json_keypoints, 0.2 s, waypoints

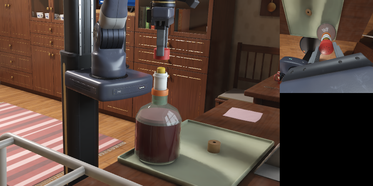R 534 -160 335, 1 0 -100, 60 -80 0, 44. Base. Camera 1253 -870 490, -72 64 -27, 65 76 3
{"arm": {"points": [533.1, -159.9, 455.2, 514.8, -134.0, 335.2, 553.0, -185.1, 335.3]}, "base": [0.0, 0.0, 0.000]}

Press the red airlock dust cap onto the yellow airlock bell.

{"arm": {"points": [533.6, -160.1, 420.2, 518.0, -137.8, 300.3, 549.9, -181.3, 300.2]}, "base": [0.8, -0.3, 0.000]}
